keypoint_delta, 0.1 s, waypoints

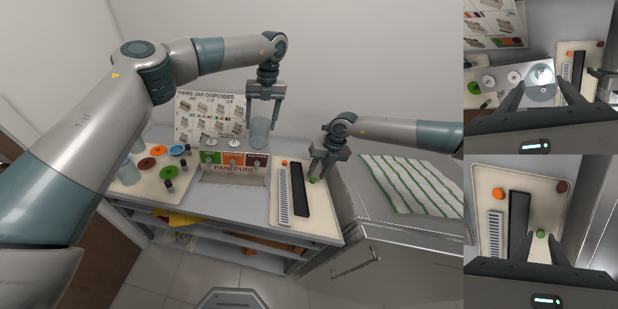R 372 532 446, 0 100 0, 98 0 -20, 41. L 111 329 529, 0 100 0, 100 0 -10, 85. Base. Head 2 42. Camera 582, 0 67 74, 100 0 0

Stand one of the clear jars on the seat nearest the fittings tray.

R500500500500500500500500500 L501510500494500500503500497 B500500500 E498500
